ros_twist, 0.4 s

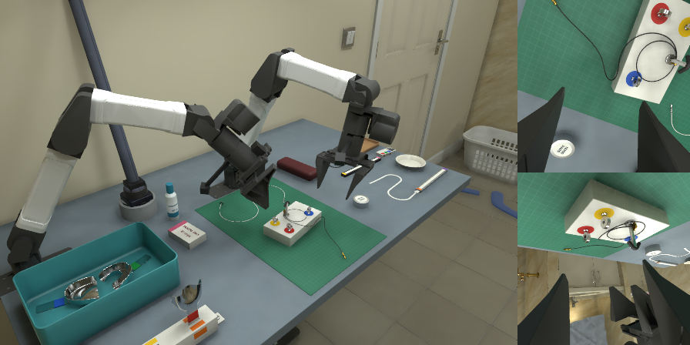R 316 187 116, 44 55 -71, -79 61 -1, 75. L 417 336 120, -6 -17 -98, -96 -28 11, 75. Camera 904 -356 617, -65 59 -48, 67 74 0

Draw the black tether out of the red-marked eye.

right_twist: {linear: {x: -0.012, y: -0.026, z: 0.062}, angular: {x: 0.01, y: -0.01, z: 0.00}}
right_gripper: {position: 0.075}
left_twist: {linear: {x: -0.001, y: 0.000, z: 0.015}, angular: {x: 0.00, y: 0.00, z: 0.00}}
left_gripper: {position: 0.075}
